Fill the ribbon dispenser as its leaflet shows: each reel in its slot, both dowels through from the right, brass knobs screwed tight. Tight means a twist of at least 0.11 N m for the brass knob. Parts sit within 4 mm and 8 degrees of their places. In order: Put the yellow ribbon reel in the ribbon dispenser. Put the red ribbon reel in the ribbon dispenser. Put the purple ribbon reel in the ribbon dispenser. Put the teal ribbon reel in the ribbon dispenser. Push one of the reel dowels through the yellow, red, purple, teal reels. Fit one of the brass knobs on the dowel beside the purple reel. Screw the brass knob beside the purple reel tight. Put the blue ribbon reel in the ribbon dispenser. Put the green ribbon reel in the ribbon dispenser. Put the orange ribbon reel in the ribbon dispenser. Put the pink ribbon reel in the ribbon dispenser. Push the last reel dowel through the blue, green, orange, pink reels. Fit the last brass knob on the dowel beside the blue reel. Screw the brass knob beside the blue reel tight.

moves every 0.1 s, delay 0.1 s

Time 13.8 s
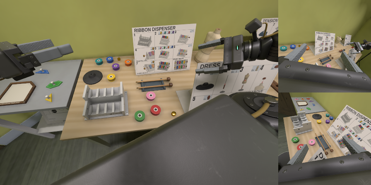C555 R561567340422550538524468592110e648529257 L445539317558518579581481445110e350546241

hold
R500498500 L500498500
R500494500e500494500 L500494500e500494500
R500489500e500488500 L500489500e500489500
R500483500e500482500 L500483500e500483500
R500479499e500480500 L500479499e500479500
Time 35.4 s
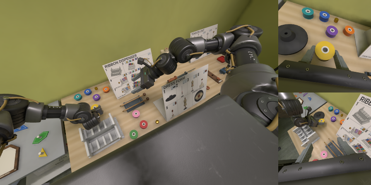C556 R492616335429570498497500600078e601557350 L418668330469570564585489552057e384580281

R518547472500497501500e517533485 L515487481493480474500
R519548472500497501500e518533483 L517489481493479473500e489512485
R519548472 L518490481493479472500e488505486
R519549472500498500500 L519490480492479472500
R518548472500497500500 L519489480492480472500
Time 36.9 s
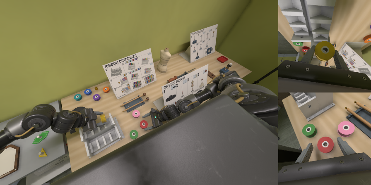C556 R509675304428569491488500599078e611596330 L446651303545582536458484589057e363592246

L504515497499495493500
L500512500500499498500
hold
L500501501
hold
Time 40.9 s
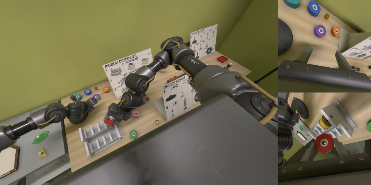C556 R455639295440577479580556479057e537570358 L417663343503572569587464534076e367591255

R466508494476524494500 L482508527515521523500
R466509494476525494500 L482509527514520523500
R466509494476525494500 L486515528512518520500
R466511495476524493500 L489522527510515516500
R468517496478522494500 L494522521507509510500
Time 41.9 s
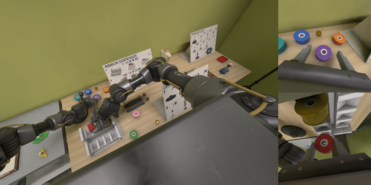C555 R429654291437571471549508414057e524590347 L408675361505554584600500494081e375598261

hold
R500500500
hold
hold
hold
R501504501 L501503501
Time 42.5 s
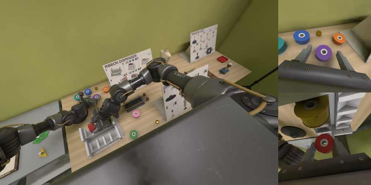C555 R429654291436571471550509414057e524590347 L408675361505554584600500494078e376598261

R501508501 L501506502
R500513502 L501509502
R500514502500499500500 L501510502
R500514501 L500511501
R500513501 L500511501
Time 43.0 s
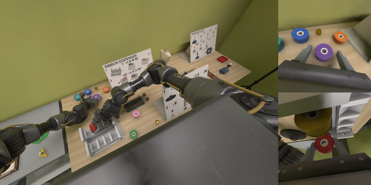C556 R429659292437571470550509414057e524593346 L408679362505554584600500494078e378601262

R500510500 L500509501
R500508501501500500514 L500506501500500500468
R500505500500500500507
hold
hold
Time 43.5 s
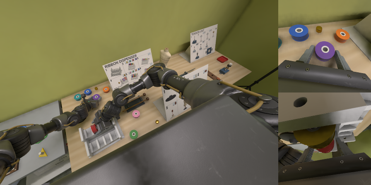C556 R429664292437572470551509414066e525596344 L408683362505554584600500494058e381603262

hold
hold
R500498500 L500499499
R500490500 L500490499
R501479499501500500500 L500478497499499500500
R504465499502499499500 L501466491497496496500e477476495
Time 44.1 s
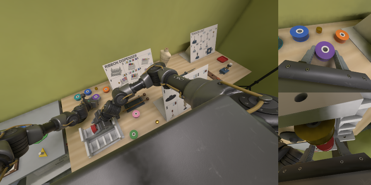C556 R429660292437572470550509414064e525593345 L408679361504555583600500495057e378600261

R508455503504496499504e496462516 L501461483495491491500e473474490
R519459516511488498500e500450520 L502469473491484484500
R529469529518480497503e506444521 L503481465487479479500
R535478538522476495500 L504489462485477477500
R537482542524475495503 L504490461485476477500
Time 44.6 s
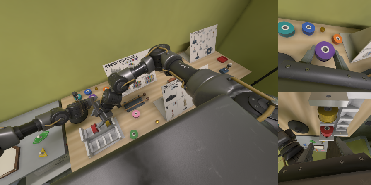C555 R438643300445579473566522428071e525575353 L409666349500566575595477520057e368592256

R537485542524475495500 L505490462485476477500
R537487542524474495500 L505490461485475477500
R537490542524474495500e514459506 L505490461484475476500e493491496
R537494543525474495504 L506490461484475476500e493488498
R536498543524475495500 L506489461484476477500
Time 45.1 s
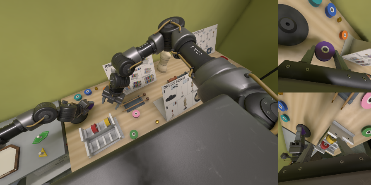C555 R457636322460591489590537478078e533552359 L412660330503583556561454564057e363590249

R535501543524475495500 L506489461484476477500
R535504543524475495500 L507489461484476476500
R535507543524475495500 L508489461485475476500
R535510543524475495500 L508488460484475476500
R534512542524476496500e528502503 L508488461484476476500
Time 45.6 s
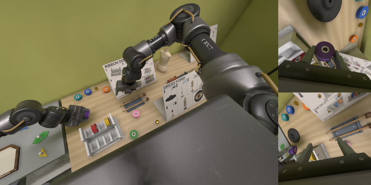C556 R475638344468594513590527534078e544543361 L415654310519590538508460591057e358585243

R533513541523476496500 L508487462484476476500
R529511537521478496500 L509488463485476476500
R523509529517483497500 L509493463486477477500
R516506520512488498500 L507501467487479479500
R508503510507494499500 L504510478491486485500
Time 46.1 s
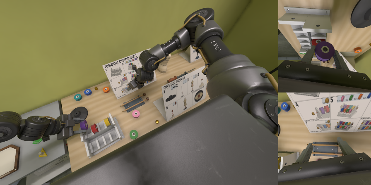C556 R489644363464587534570501571078e562547362 L419650289543586528455494589057e351583223

L502516491496494493500
R500500501 L501513498
hold
hold
hold
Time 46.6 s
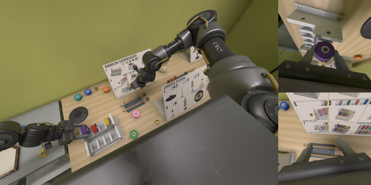C556 R490644364464587535569499572078e564548361 L420654287547584527450500587057e352585219

hold
hold
L499504500
L499508500e500501499
L499512499500499499500e501503498
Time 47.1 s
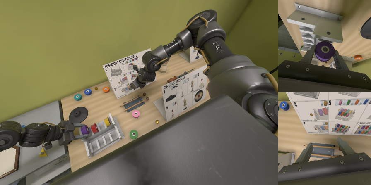C556 R490644364464586535569499572078e563548361 L420655287547584527450500587057e352585219

L499514499
L500515499
L500513500
L500511500
L500508500500500500514
